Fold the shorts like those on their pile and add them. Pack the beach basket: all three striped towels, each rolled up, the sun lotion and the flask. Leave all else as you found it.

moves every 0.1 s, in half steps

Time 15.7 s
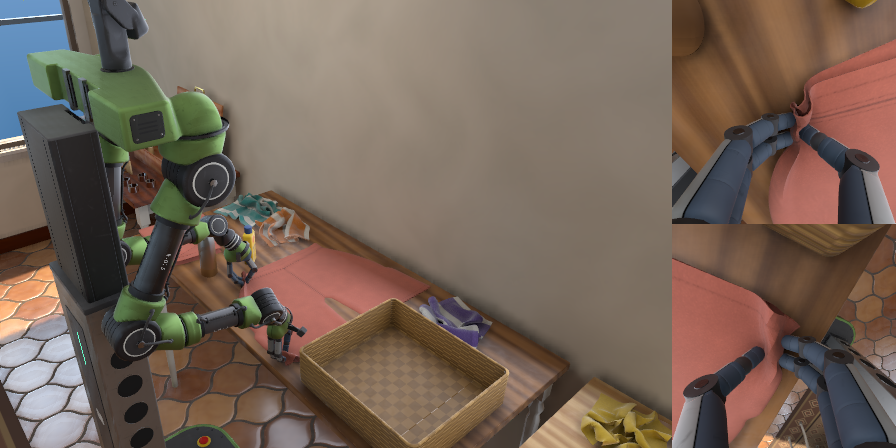C528 R464767557500600501463501407016t500470645i512506646m488501646e391690490 L422768651500600500598500521001t500522643i512504644m488504643e342700589

Ri500496500
Ri500496500 Lm500513494
Ri500499500
Rt500510498i500495498m500493497 Lt500481493
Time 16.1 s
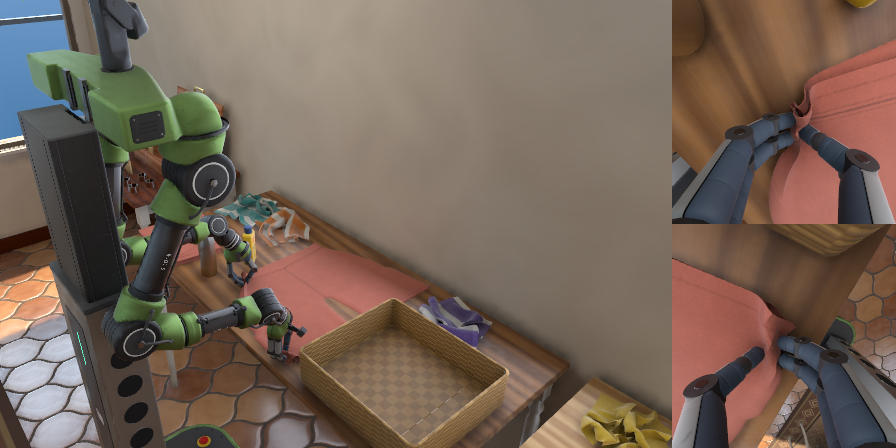C528 R464767557500600501463501407014t500470645i512502646m488500646e391690490 L422768651500600500598500521001t500523643i512504644m488505644e342700589

Rt500519494i500489494m500487493 Li500514493
Rt500525491i500485491m500483490 Lt500480493
Ri500487493
Rm500488493 Li500513492
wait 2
R500488500i500489494 L500496500
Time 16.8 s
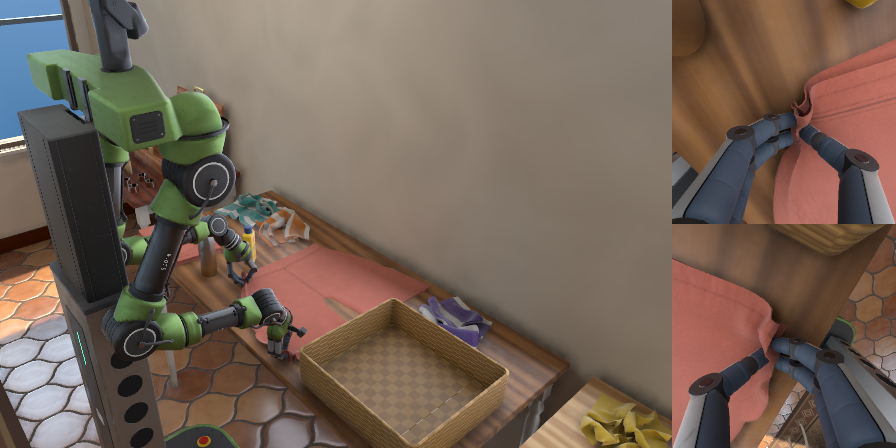C528 R464768557500600500463500407000t500479643i512496643m488495643e392690490 L422768651500600500598500521001t500523644i512505644m488505644e342700589

R502474500 L500488500
R506454503 L502478502
R507438507 L504470502m500513492
R511430509 L506464503t500480492
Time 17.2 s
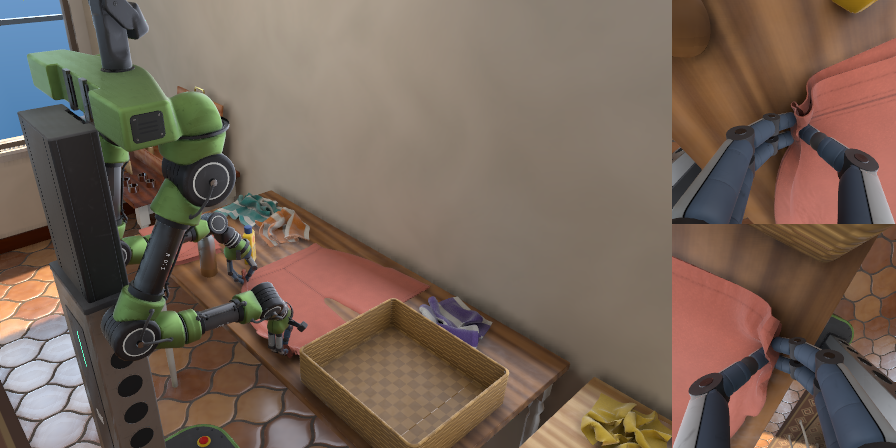C528 R465762558500600500463500407000t500479643i512496643m488495643e391689490 L422765651500600500598500521001t500523644i512505644m488505644e342700589

R513428511 L508462503
R515430512 L510464505
R517432514 L510466505
R520434516 L511466507
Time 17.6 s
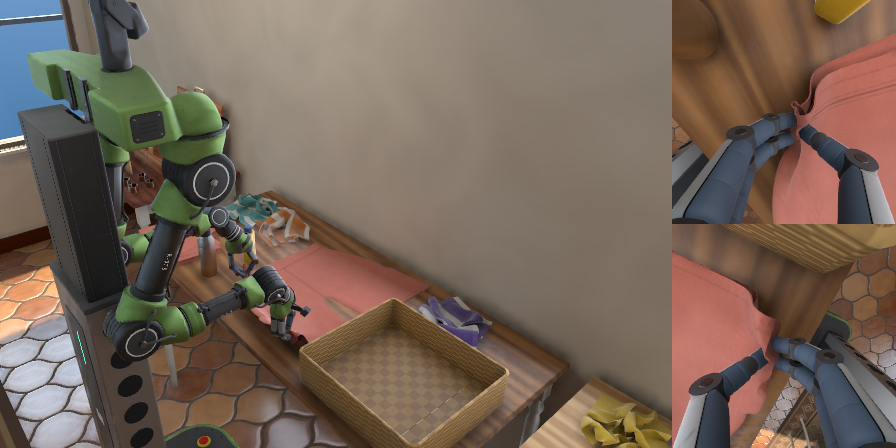C528 R467750560500600500463500407000t500479643i512496643m488495643e392690491 L424759652500600500598500521001t500523644i512505644m488505644e343701590

R524434519 L511466507
R528434523 L515466510
R531436527 L515468510
R535438530 L517468512
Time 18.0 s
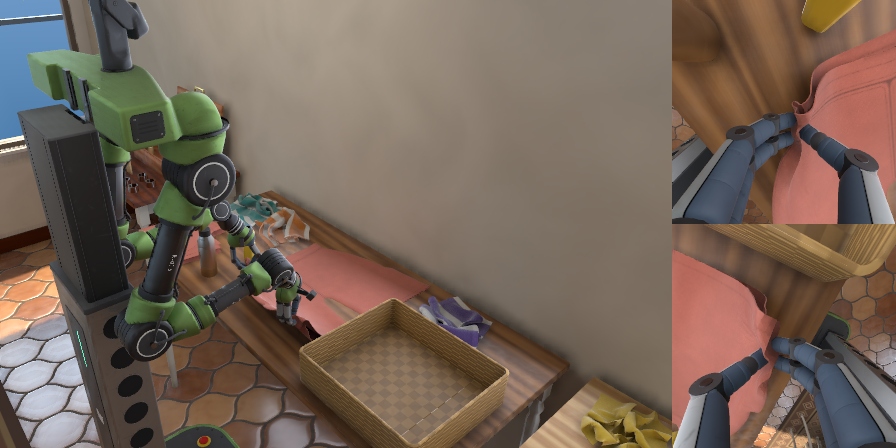C528 R471741563500600500463500407000t500479643i512496643m488495643e397694494 L426754653500600500598500521001t500523644i512505644m488505644e345701591

R537440530 L517470514
R539442532 L518470516
R539446532 L519474514
R539452532 L519476514
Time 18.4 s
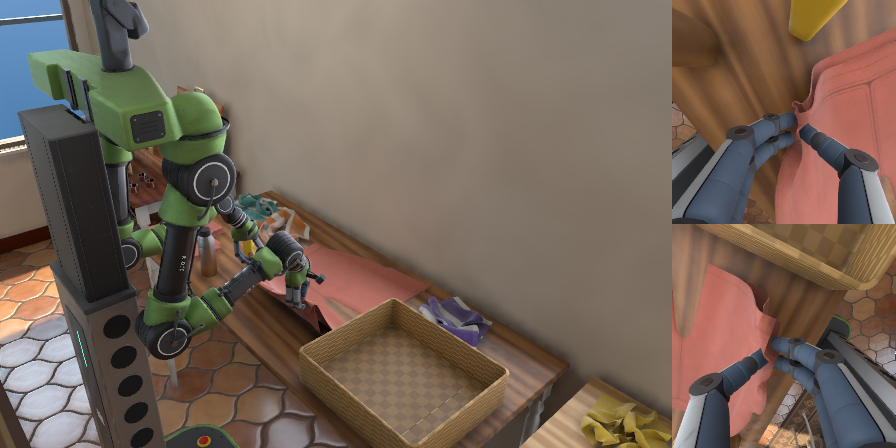C528 R477732568500600500463500407000t500479643i512496643m488495643e406698501 L428750655500600500598500521001t500523644i512505644m488505644e348702594

R541454532 L519478514
R543458535 L518478516
R544460537 L518480516
R546462539 L518482516
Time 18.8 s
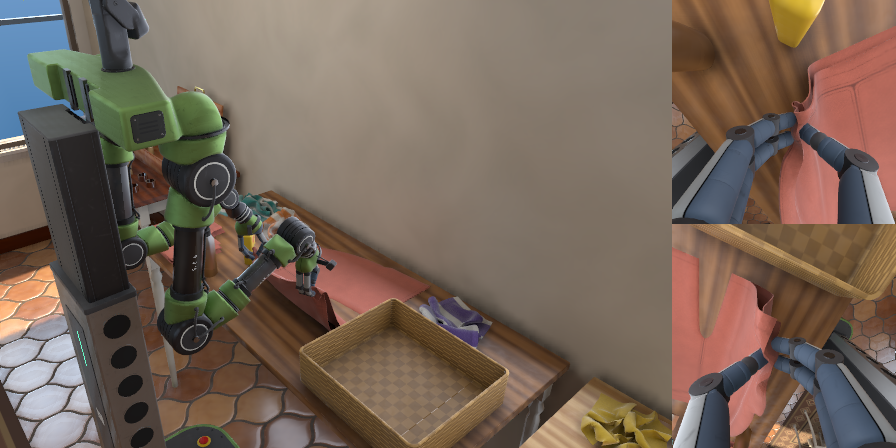C528 R485724575500600500463500407000t500479643i512496643m488495643e416702509 L432746658500600500598500521001t500523644i512505644m488505644e351703597

R548462539 L518482516
R550464541 L520484516
R550466541 L520484516
R552470544 L520486518
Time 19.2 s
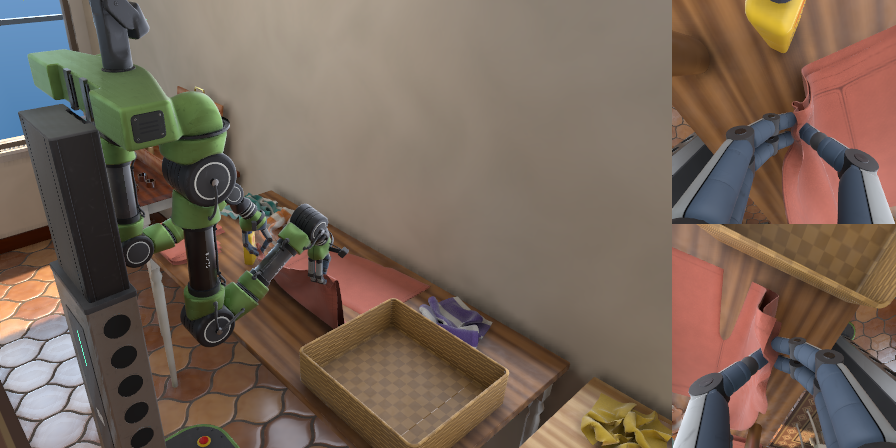C528 R493718582500600500463500407000t500479643i512496643m488495643e427703518 L436743661500600500598500521001t500523644i512505644m488505644e355703601

R552472544 L520486518
R546478539 L518490516
R537484530 L515492512
R522490518
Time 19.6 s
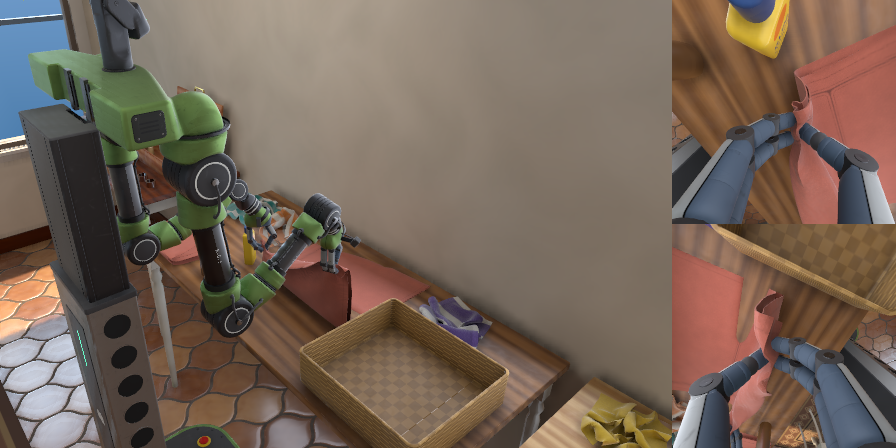C528 R501714588500600500463500407000t500479643i512496643m488495643e437703525 L439742664500600500598500521001t500523644i512505644m488505644e359703604

hold
hold
L498498500
hold
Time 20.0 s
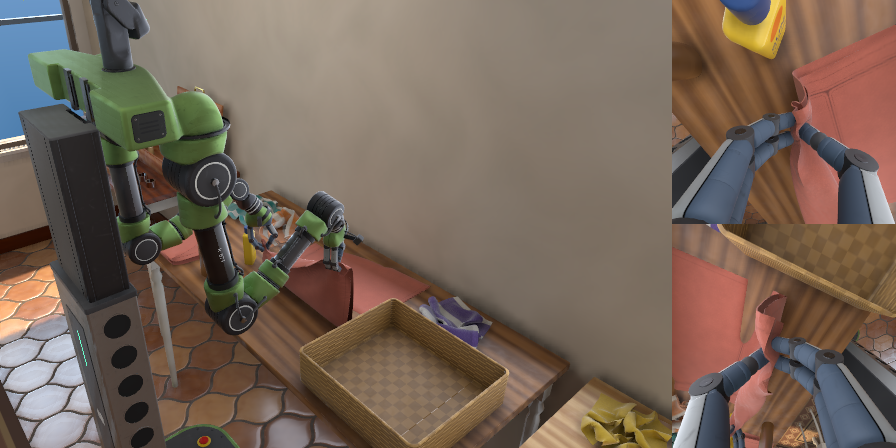C528 R502714589500600500463500407000t500479643i512496643m488495643e438703526 L439741664500600500598500521001t500523644i512505644m488505644e359703604

hold
hold
hold
hold
R496496498
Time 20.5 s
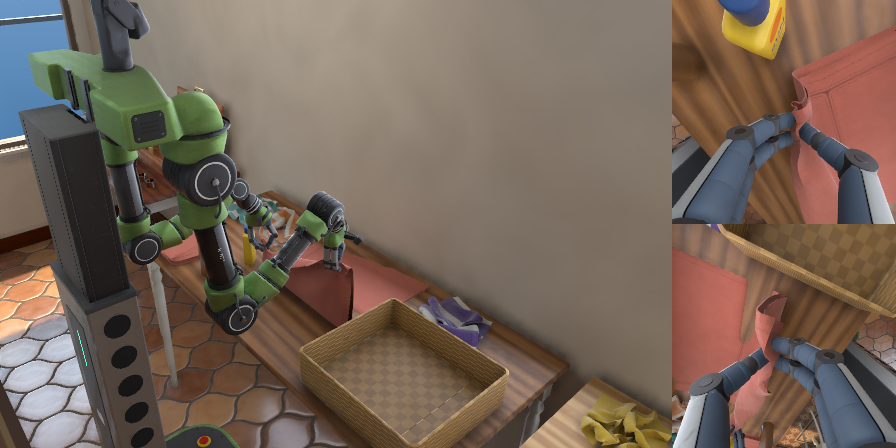C528 R502714590500600500463500407000t500479643i512496643m488495643e438703526 L439741664500600500598500521001t500523644i512505644m488505644e359703604

hold
hold
R498498498
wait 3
B503500500
